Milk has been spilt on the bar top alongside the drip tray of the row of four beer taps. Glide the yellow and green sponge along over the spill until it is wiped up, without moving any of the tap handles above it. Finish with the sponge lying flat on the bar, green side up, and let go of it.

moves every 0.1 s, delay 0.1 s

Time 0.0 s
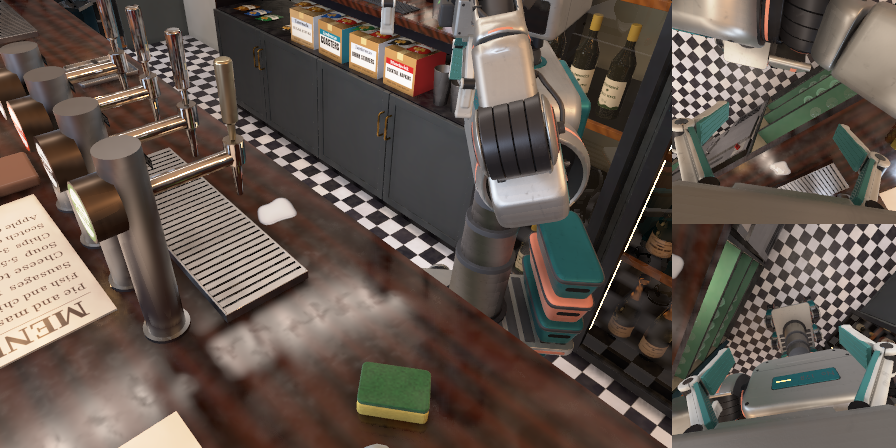C539 R523593535500600500511500599144e556562605 L549604469500600500489500401144e551585398

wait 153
R500497500 L500497500
R501490500e503490499 L501490500e507488499
R501480500e505480498 L501481500e510478499
R501471500e506472497 L501472500e512469499
R501468500e505470496 L500468500e509467500
R499470500e503471498 L499469500e506469500
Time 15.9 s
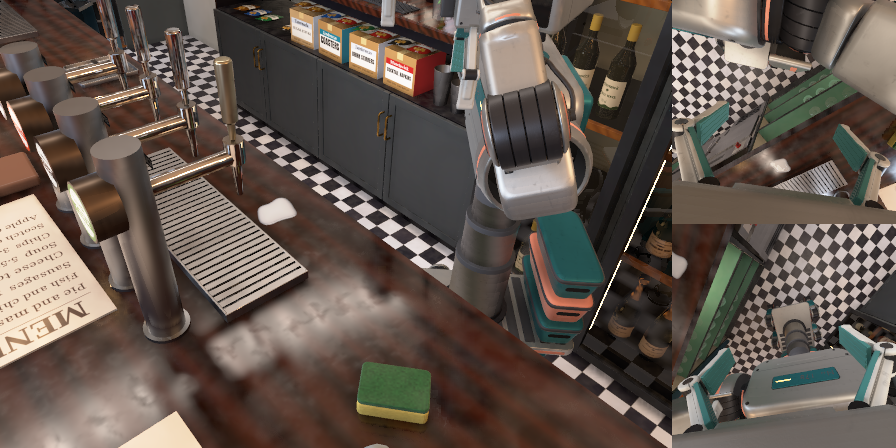C539 R523586536500600500511500599144e558555604 L550598469500600500489500401144e554576398

R498473500e501472499 L498471500e503471500
R498475500e499473501 L499475500e500473499
R500481500e496476504 L500480500e496478498
R500488500
hold
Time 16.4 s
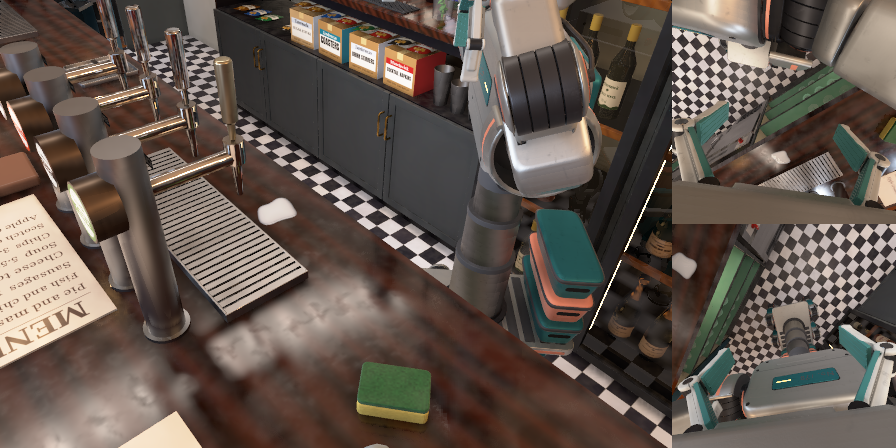C539 R523576535500600500511500599144e557545605 L550587469500600500489500401144e554566398

R499499500
hold
hold
hold
hold
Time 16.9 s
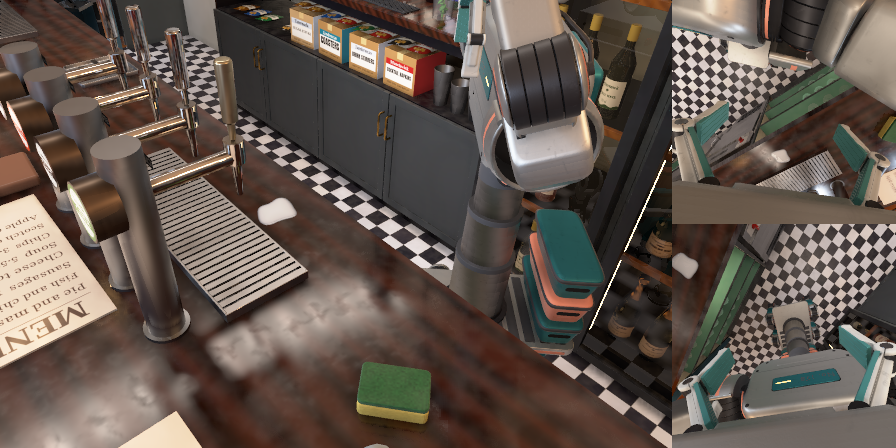C539 R523576535500600500511500599144e557544605 L549587469500600500489500401144e554566398

hold
L499500500
L496500499502498500500
L490501497504494500500
L482501494507489500500
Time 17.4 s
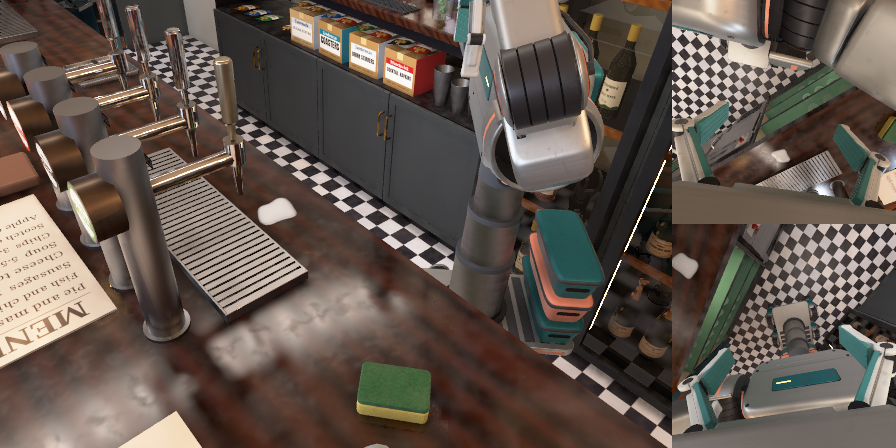C539 R523576536500600500511500599144e557544605 L548587469500600502491502400144e554567397

L473503490510483500500
L464504486513477499500e493531480
L456507481515471498500e493539477
L449510475517465497500e496546474
L443514468518459495500e501551472
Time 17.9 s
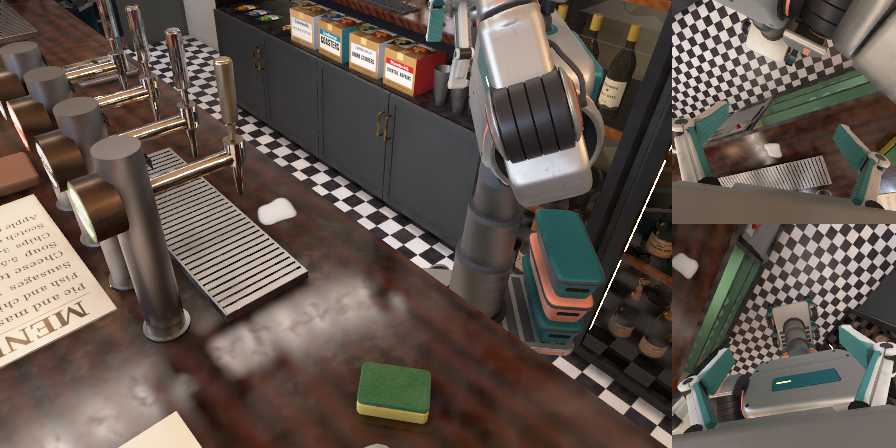C539 R523576536500600500511500599144e557544605 L536588464499599517518517403144e551580389

L439519459519453494500e507555470
L437526449519448492500e514558470
L438533438519443490500e523560470
L441541427518439487500e532559472
L447547417517436486500e540555475
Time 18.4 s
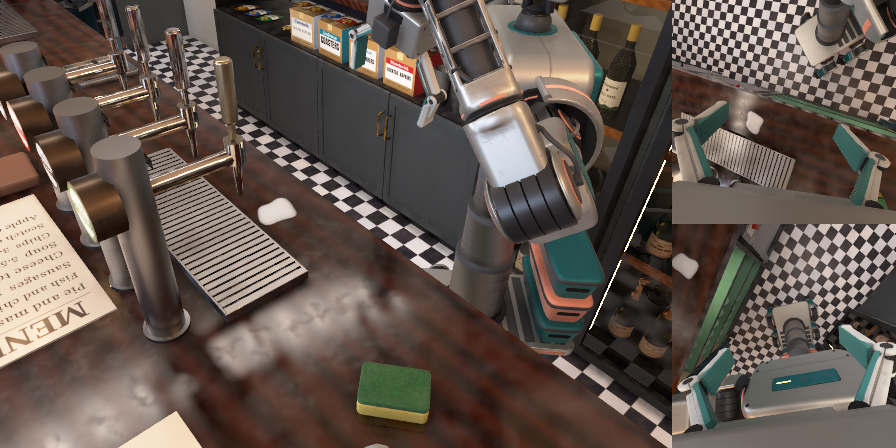C539 R523576536500600500511500599144e557544605 L511597446490591539576532443144e557603377

L457552408514434485500
L469556400512434484500
L482557395510434484500
L495557393507435485500
Re500500499 L508553394505438486500e560519495
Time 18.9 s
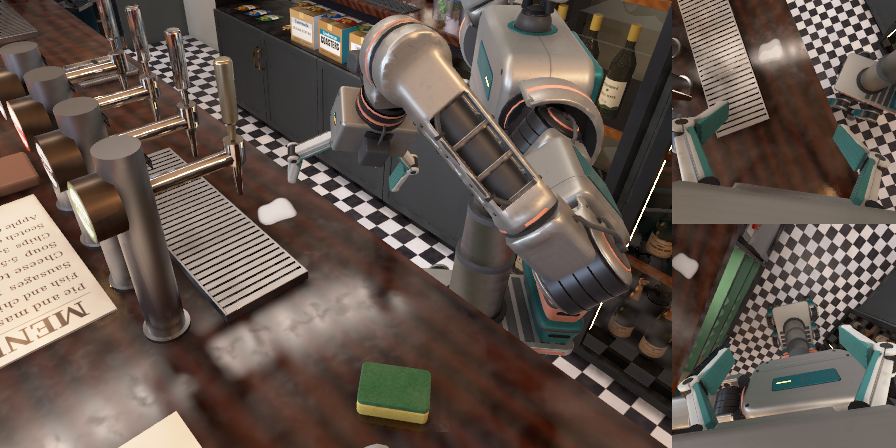C539 R523576535500600500511500599144e557544605 L496621405471587539591512539144e577620370

L519548398502442487500e558511497
L528540405500447488500e555504500
L533532415499453490500e548499502
L534525427498459492500e542497503
L532518440497466493500e535495504
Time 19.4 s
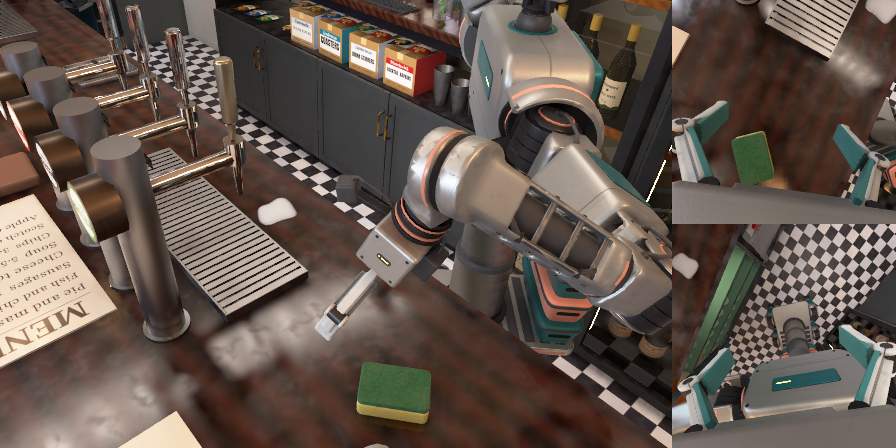C539 R523576535500600500511500599144e557544605 L504636371465591520548499588144e598622370

Re499500501 L527512454497474495500e526493504
L520507469497482496500
L512504481498490498500
hold
hold
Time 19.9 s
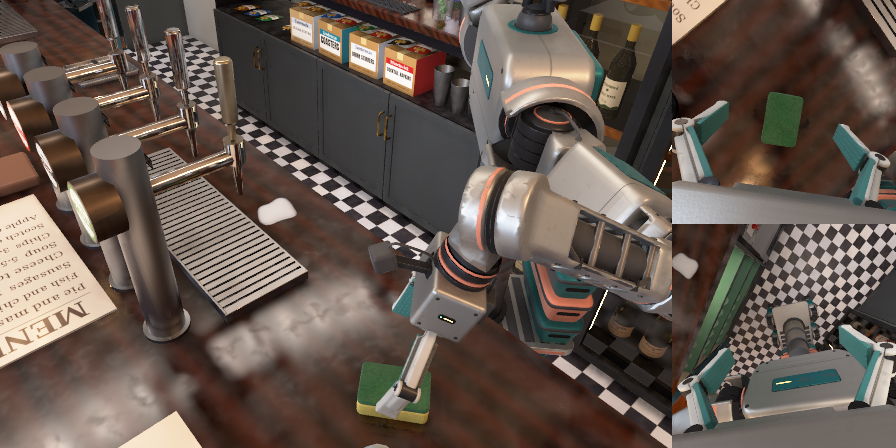C539 R523576536500600500511500599144e556544605 L513640355466594507520500598144e605620371

hold
hold
hold
hold
hold
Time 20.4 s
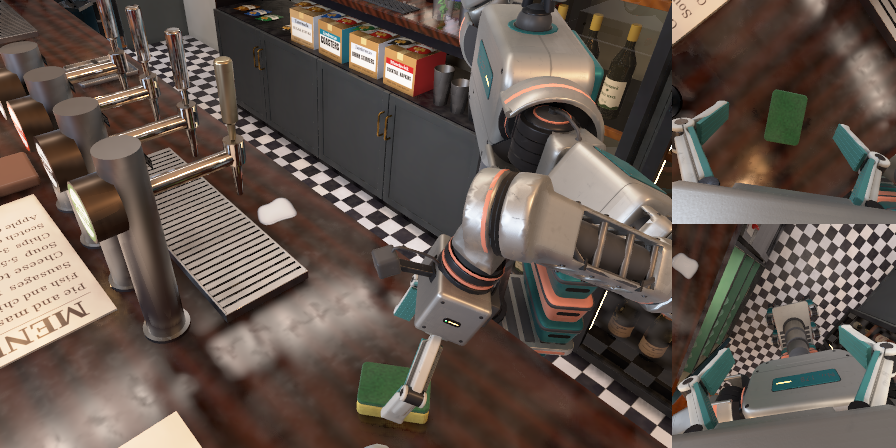C539 R523576535500600500511500599144e556544605 L513640355466594507519500598144e605620371

hold
hold
hold
hold
hold
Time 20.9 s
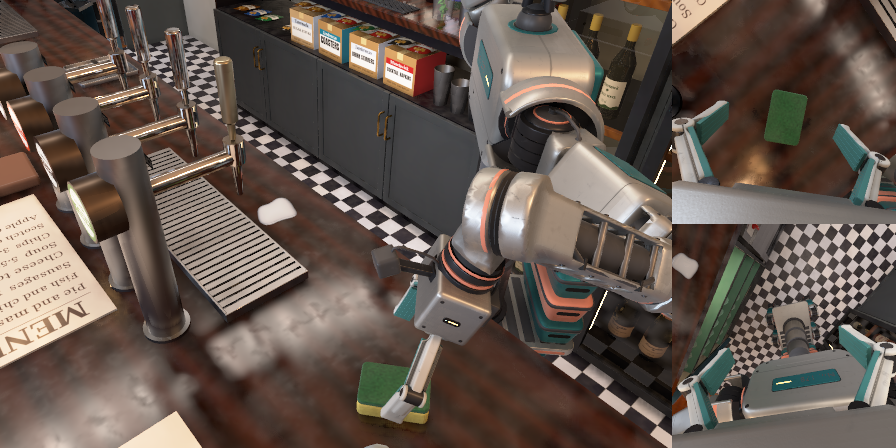C539 R523576535500600500511500599144e556544605 L513640355466594507519500598144e605620371

hold
hold
hold
hold
hold
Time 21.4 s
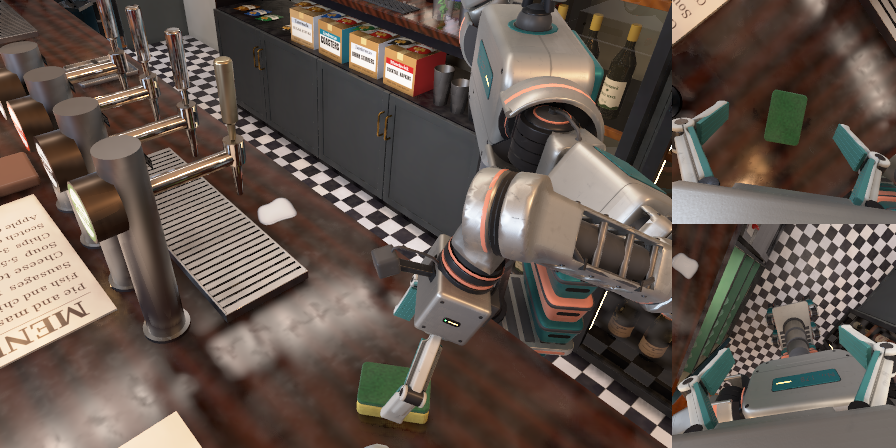C539 R523576535500600500511500599144e556544605 L513640355466594507519500598144e605620371

hold
hold
hold
hold
hold
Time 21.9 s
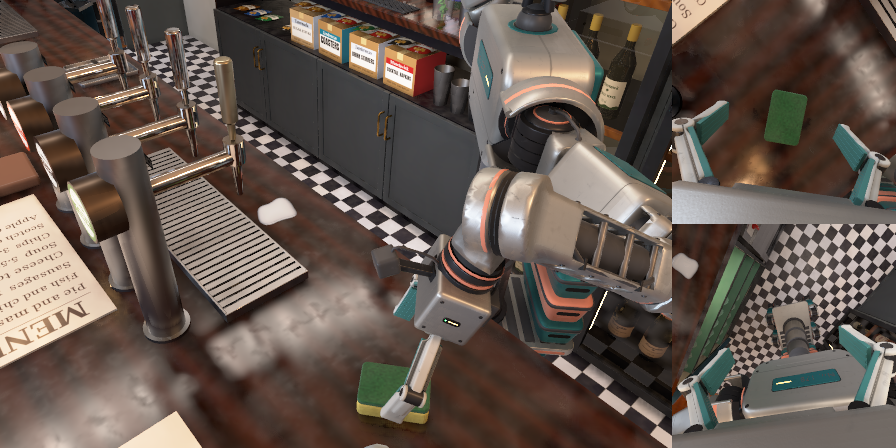C539 R523576535500600500511500599144e556544605 L513640355466594507519500598144e605620371

hold
hold
hold
hold
hold
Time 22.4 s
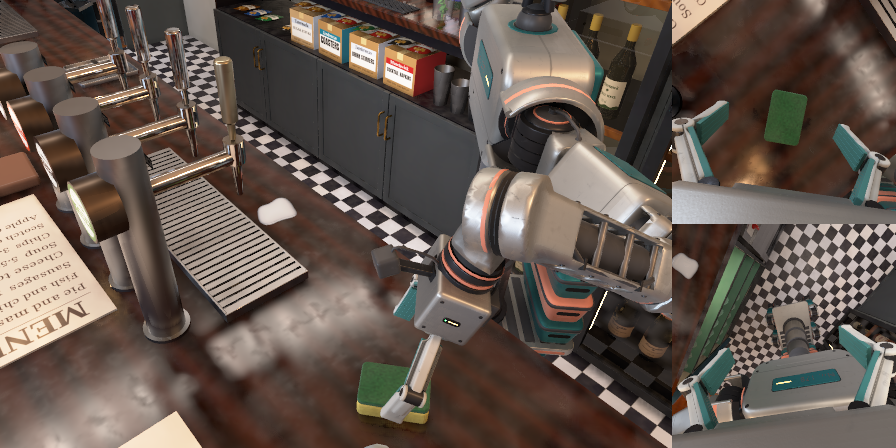C539 R523576535500600500511500599144e556544605 L513640355466594507519500598144e605620371

hold
L502509503500500500460
L504519506500500500460
L504530507500500500460
L503537505500500500460
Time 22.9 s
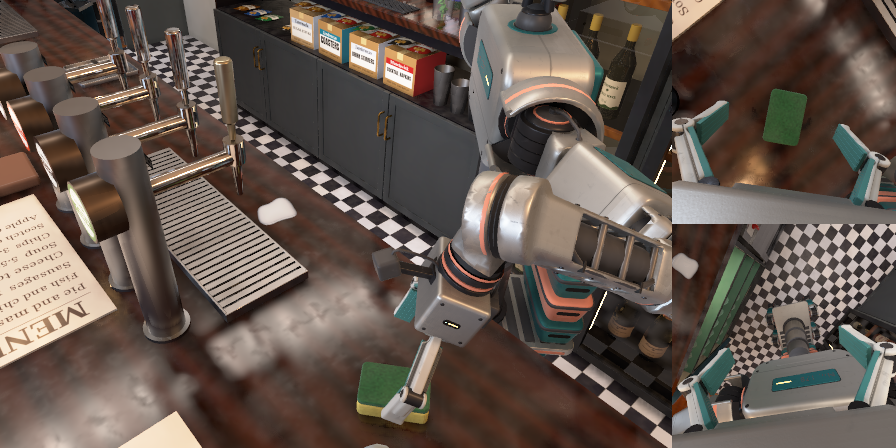C539 R523576535500600500511500599144e556544605 L513644356466594506519500598135e608622371

L502535503500500500476
L501529501
L500518501e504508501
L500510500
hold
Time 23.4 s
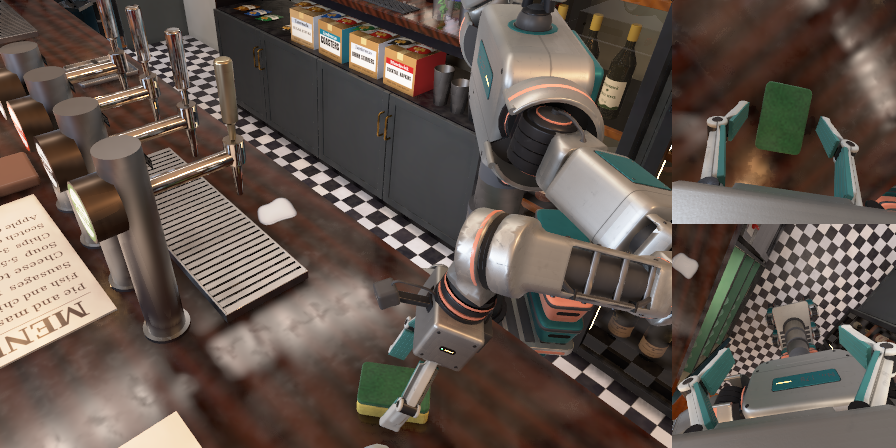C539 R523576536500600500511500599144e557545605 L514655357466594506519500598100e612626372

hold
L500500500
hold
hold
hold
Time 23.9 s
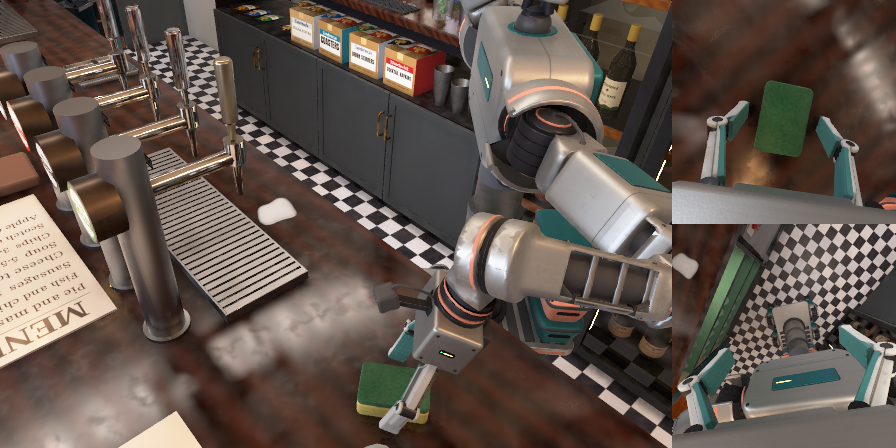C539 R523576536500600500511500599144e557545605 L514656357466594506519500598100e612626372

hold
hold
hold
hold
hold
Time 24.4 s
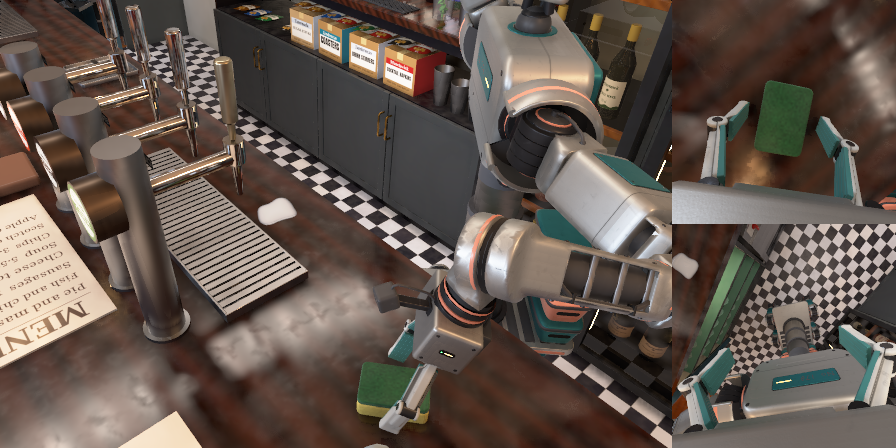C539 R523576535500600500511500599144e557545605 L514656357466594506519500598100e612626372

hold
hold
hold
hold
hold
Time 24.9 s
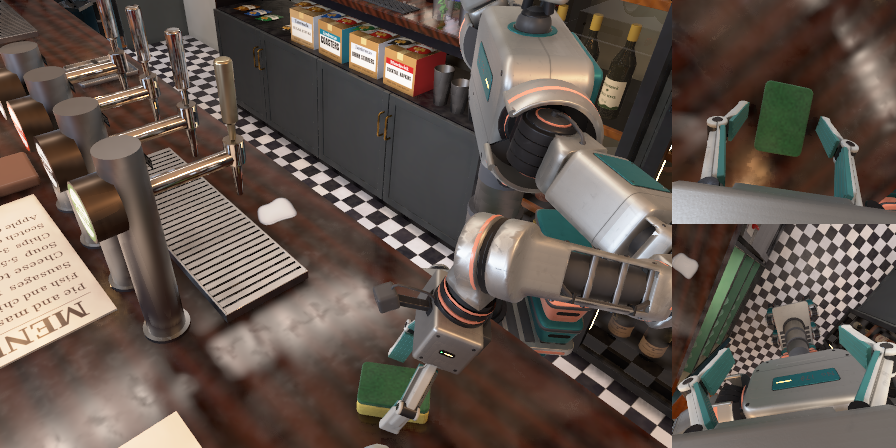C539 R523576535500600500511500599144e557545605 L514656357466594506519500598100e612626372

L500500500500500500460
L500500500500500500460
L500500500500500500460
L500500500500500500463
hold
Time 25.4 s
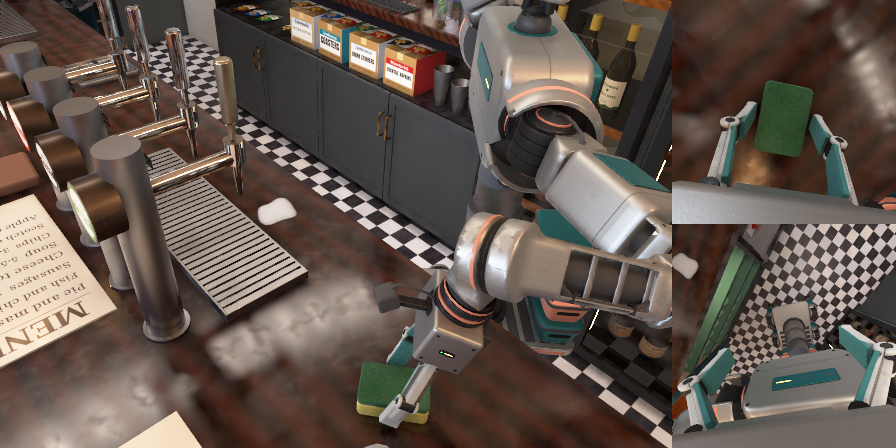C539 R523576535500600500511500599144e557545605 L514656357466594506519500598061e612626372

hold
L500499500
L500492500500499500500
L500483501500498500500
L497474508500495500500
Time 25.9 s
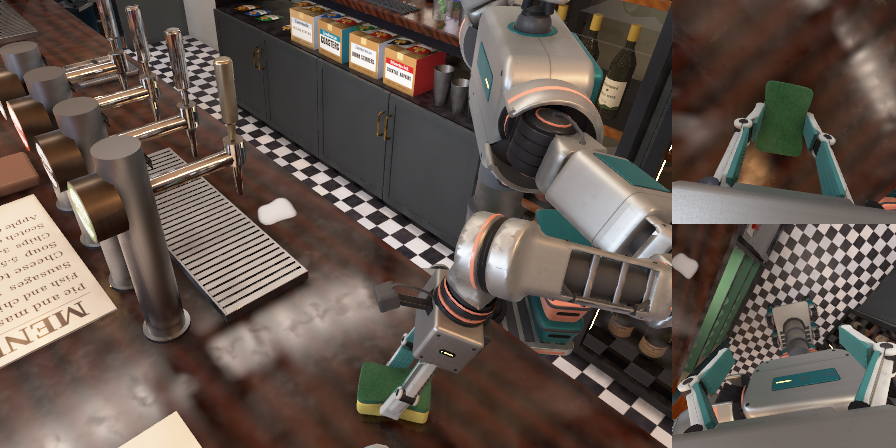C539 R523576535500600500511500599144e557545605 L514654357466594506519500598056e611625372

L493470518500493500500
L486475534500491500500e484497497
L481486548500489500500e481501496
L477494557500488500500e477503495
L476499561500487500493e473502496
